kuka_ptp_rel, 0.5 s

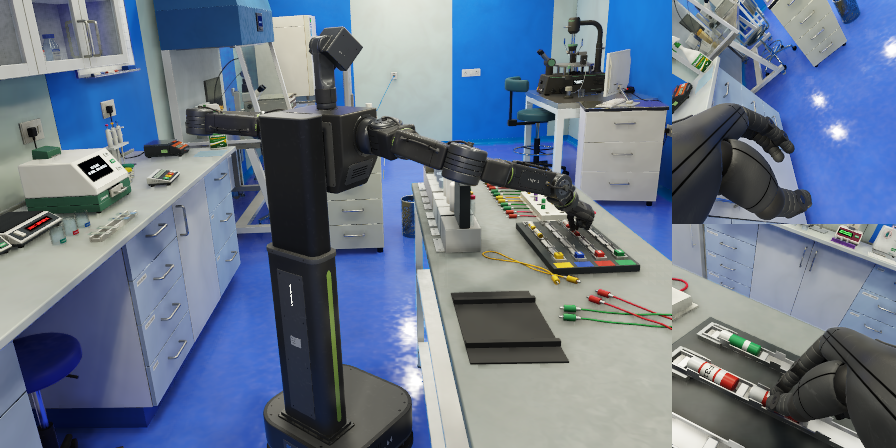R joints 101 111 -119 88 86 -28 37, 359 -653 45, 33 26 -91, 64 -77 1, 0, tips 12 33 105, 14 43 105, 6 37 61, -8 34 54, -18 33 49. L joints 78 126 -87 133 57 -62 66, 280 533 135, 0 0 -100, -67 -74 0, 36, tips 13 -15 105, 20 -64 105, 6 -64 105, -8 -34 55, -18 -33 50. Torso joints 745. Base. Camera -1220 -1184 614, 69 64 -32, 66 -75 -6

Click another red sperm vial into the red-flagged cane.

R: PTP_REL {A1 -0.07, A2 -0.87, A3 -1.76, A4 -0.91, A5 0.80, A6 1.72, A7 -0.24}
R: SET_thumb({thumb_x 1.5, thumb_y 8.7, thumb_z -3.9})
R: SET_index({index_x 1.7, index_y -10.3, index_z -4.4})
R: SET_middle({middle_x 0.0, middle_y 0.1, middle_z -5.2})
R: SET_ring({ring_x 0.1, ring_y 0.0, ring_z -3.3})
R: SET_little({little_x 0.5, little_y 1.2, little_z -3.4})
L: PTP_REL {A1 -0.02, A2 -0.24, A3 0.23, A4 0.07, A5 0.03, A6 -0.37, A7 0.15}
